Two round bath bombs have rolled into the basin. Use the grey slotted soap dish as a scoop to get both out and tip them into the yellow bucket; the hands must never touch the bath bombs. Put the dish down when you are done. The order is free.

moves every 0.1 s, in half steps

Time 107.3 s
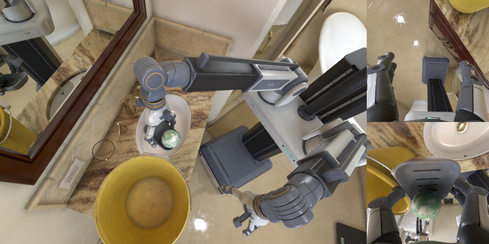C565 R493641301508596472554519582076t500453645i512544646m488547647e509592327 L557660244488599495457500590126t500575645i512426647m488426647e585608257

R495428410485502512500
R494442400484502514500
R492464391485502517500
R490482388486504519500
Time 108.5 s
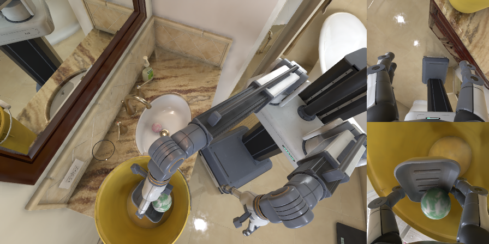C565 R484654250477590464543543579076t500453645i512544646m488548647e518606287 L557660243488599495457500590126t500575645i512426647m488426647e585608257

R480576506532492524500
R475558506530492528500
R471540505528494531500
R472526504525494532500
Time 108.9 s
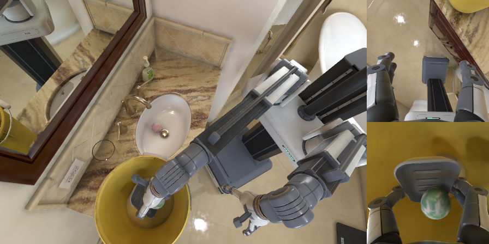C565 R479667251461590481532532589076t500453645i512544646m488548647e521617279 L557660243488599495457500590126t500575645i512426647m488426647e585608257

R471516505525494532500
R470506507526494535500
R471502505525494532500
R474498505522496530500
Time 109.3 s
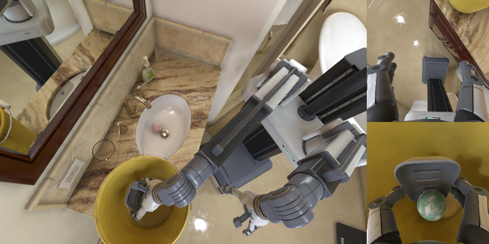C565 R472670252442581494522522595076t500453645i512544646m488548647e525624273 L557660243488599495457500590126t500575645i512426647m488426647e585608257

R479494503516496524500
R486494503511496516500
R493496503506498509500
R496496502503500507500
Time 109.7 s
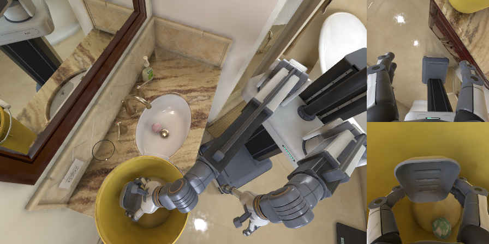C565 R468670252433574499517516597076t500453645i512544646m488547647e527628271 L557660243488599495457500590126t500575645i512426647m488426647e585608257

R502496501
hold
hold
hold
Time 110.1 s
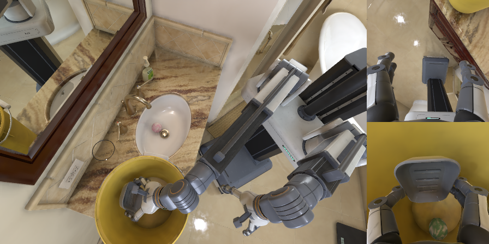C565 R468670252432573500517516597076t500453645i512544646m488547647e527628270 L557660243488599495457500590126t500575645i512426647m488426647e585608257

hold
R501496506
hold
hold
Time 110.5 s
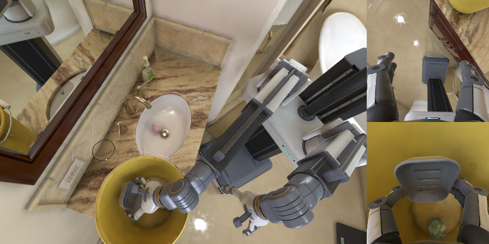C565 R468670253432573500517516597076t500453645i512544646m488547647e527628271 L557660243488599495457500590126t500575645i512426647m488426647e585608257

R503496502
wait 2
R507476504502494497500
R513454506504488493500
R520426510507482488500
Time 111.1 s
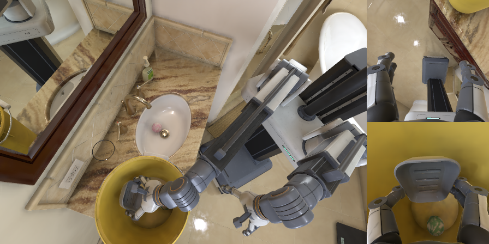C565 R469666253433575498514515598076t500453645i512544646m488547647e527624272 L557660243488599495457500590126t500575645i512426647m488426647e585608257

R525410513511476486500
R526394519512470484500
R530390523513466482500
R533394530512464481500
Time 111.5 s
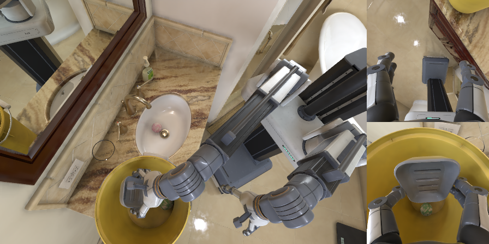C565 R474648256443582493496506600076t500453645i512544646m488547647e527605277 L557660243488599495457500590126t500575645i512426647m488426647e585608257

R533402537511464483500
R531414545511464486500
R528424550511464486500
R522440556512464484500
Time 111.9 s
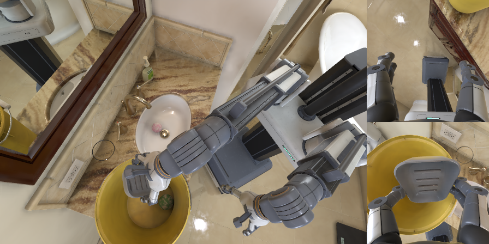C565 R480631264454588487471500596076t500453645i512544646m488547647e526587287 L557660243488599495457500590126t500575645i512426647m488426647e585608257

R520454559512462484500
R517472564511462486500
R516486569510462487500
R515506571509462489500
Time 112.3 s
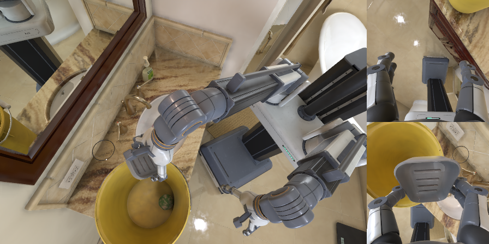C565 R484625276467593484447496585076t500453645i512544646m488547647e522580299 L557660243488599495457500590126t500575645i512426647m488426647e585608257

R517522572508460491500
R517542572506460494500
R519558573503460495500
R519574573502460497500
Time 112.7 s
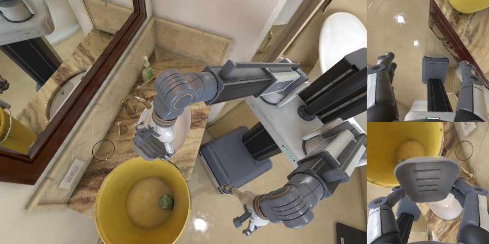C565 R487633290477595480425496567076t500453645i512544646m488547647e521586314 L557660243488599495457500590126t500575645i512426647m488426647e585608257

R519582573501460498500
R517590567501460503500
R517594564498460503500
R516598562498460503500
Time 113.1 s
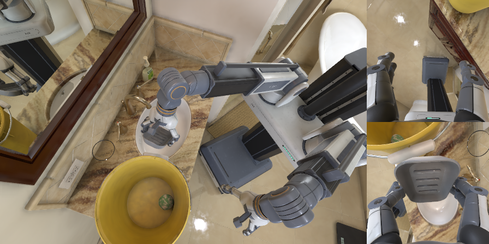C565 R490652304482595474410495543076t500453645i512544646m488547647e523602329 L557660243488599495457500590126t500575645i512426647m488426647e585608257

R514598561497462505500
R512600557497462505500
R510602553494462506500
R509604550494462506500
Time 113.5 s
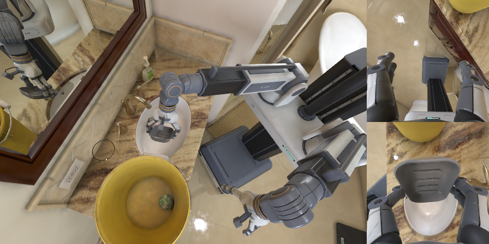C565 R492672315487594468402493518076t500453645i512544646m488547647e523621342 L557660244488599495457500590126t500575645i512426647m488426647e585608257

R508604547494464506500
R507604546496464507500
R505606545496464507500
R505606545493464507500
